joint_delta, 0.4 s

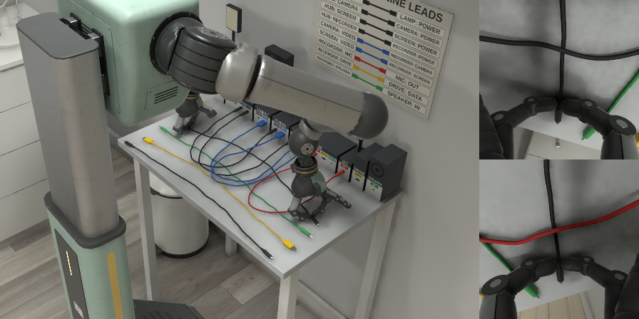R joints 66 39 -110 99 -67 -32 166, 411 -260 1, 4 -20 -98, 96 -25 10, 5, tips 0 -12 128, 23 103 129, 0 10 130, -23 103 129. L joints 64 45 -109 103 -66 -34 166, 390 291 1, 4 22 -98, -95 -29 -10, 4, tips 0 12 128, 23 -103 129, 0 -10 130, -23 -99 132. Torso joints 865. Base. Camera -555 -1086 1156, 51 60 -61, 77 -64 2

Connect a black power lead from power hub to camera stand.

R500499499498501498499495t500505497i500497502m500489494r500495504 L500499499498501499499496t500495497i500502502m500512494r500500499 B500500500
